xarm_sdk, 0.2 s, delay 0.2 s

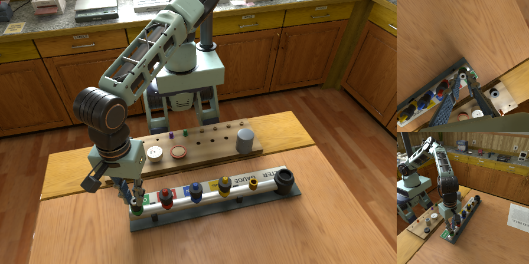R 594 -224 115, 0 0 -100, -37 -93 0, 18. Base. Camera 976 -139 694, -69 15 -71, 23 97 -2
arm.set_servo_cartesian([594.2, -224.1, 115.5, -179.7, 0.1, -21.6])
arm.set_gripper_position(114)
base.move(0.0, 0.0, 0.0)

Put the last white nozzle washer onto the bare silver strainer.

arm.set_servo_cartesian([594.3, -224.2, 115.3, -180.2, 0.1, -21.6])
arm.set_gripper_position(207)
